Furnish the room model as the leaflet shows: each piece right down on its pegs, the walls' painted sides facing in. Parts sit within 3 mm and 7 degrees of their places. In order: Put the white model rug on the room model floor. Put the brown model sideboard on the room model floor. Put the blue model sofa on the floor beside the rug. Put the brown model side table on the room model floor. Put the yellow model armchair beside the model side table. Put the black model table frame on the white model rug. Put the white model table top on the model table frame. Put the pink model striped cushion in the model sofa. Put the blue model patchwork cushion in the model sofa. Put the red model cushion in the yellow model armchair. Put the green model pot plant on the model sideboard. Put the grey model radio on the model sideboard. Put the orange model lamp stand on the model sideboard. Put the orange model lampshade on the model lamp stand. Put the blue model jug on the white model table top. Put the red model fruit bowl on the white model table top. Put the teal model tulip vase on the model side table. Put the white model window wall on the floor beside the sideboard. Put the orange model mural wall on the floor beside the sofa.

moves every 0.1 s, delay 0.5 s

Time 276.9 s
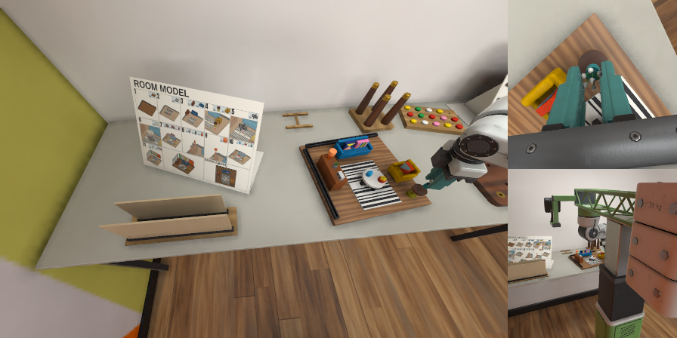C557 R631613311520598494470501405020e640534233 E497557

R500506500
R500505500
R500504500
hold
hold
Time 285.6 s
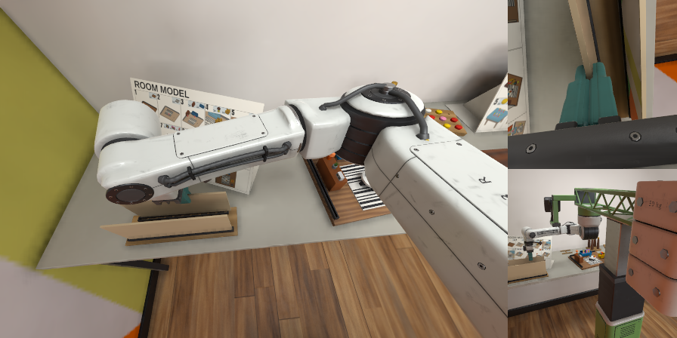C557 R458603294500600500508500400004e544544298 E497557

R552486504500508500500
R553486505500508500500
R553486506500509500500
R552486506500510500500e546489476
R551485507500511500500
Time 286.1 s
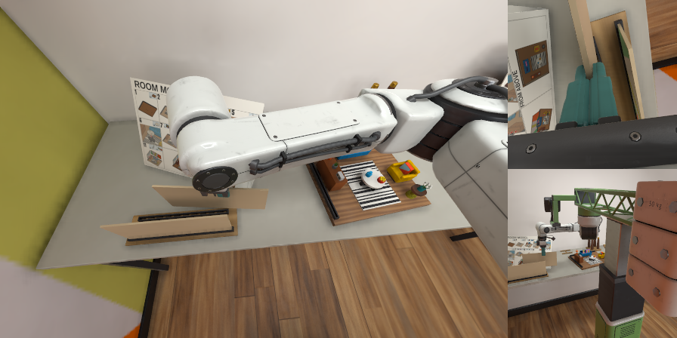C557 R485595295499600501496501400004e571541297 E497557

R551486508500511500500
R551487510500513500500
R550488511500515500500
R546491512500517500500
R540494512500518500500
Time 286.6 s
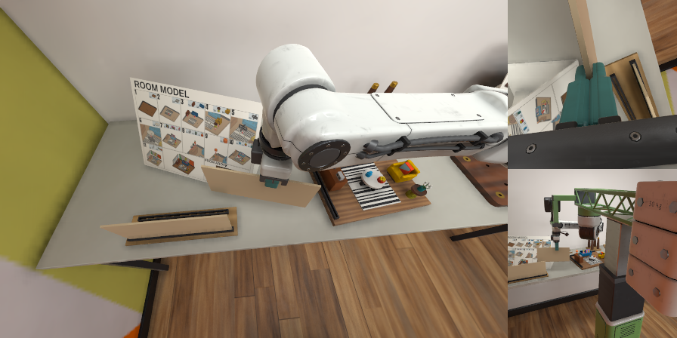C557 R513588298499600501480501402004e599539286 E497557

R533498513500518500500e519497479
R527502512500518500500
R521506512501519500500
R516509512501519501500
R512512510501519501500
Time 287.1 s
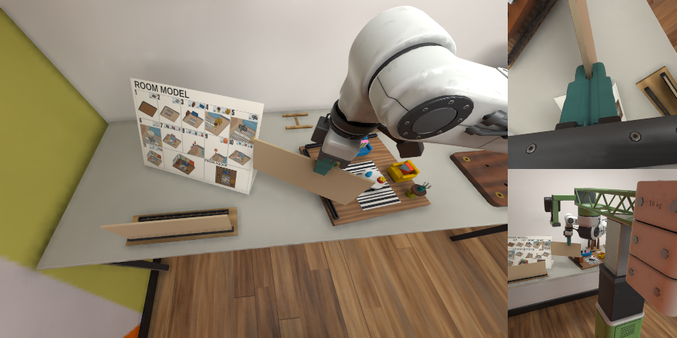C557 R540582304498600501456500410004e619536270 E497557

R508515509501519500500
R505517509501519500500
R504520508500519501500
R504521507500519501500
R504521506501518500500e498512498
